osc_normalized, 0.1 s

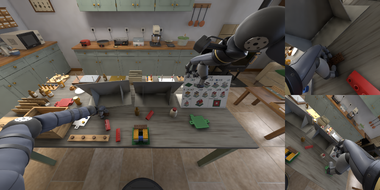R 460 -204 479, 0 0 -100, 99 13 0, 27, tips 16 18 107, 16 76 107, 7 43 74, -10 40 66, -21 39 59. L 637 345 -4, 0 0 -100, -100 0 0, 17, tips 17 -23 106, 17 -67 108, 6 -44 74, -10 -40 66, -22 -39 59. Base. Head 0 43. Camera 133 0 710, 73 0 -68, 0 -100 0

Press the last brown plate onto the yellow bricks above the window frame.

[0.000, 0.000, 0.000, 0.000, 0.000, 0.000, 0.44, 0.000, 0.000, 0.000, 0.000, 0.000, 0.000, 0.000, 0.000, 0.000, 0.000, 0.000, 0.000, 0.000, 0.000, 0.000, 0.000, 0.000, 0.000, 0.000, 0.000, 0.000, 0.98, 0.002, -0.020, -0.008, 0.003, 0.022, -0.011, 0.000, 0.001, -0.013, 0.000, 0.000, -0.009, 0.002, 0.002, -0.011, 0.000, 0.000, 0.000, 0.000, 0.000]
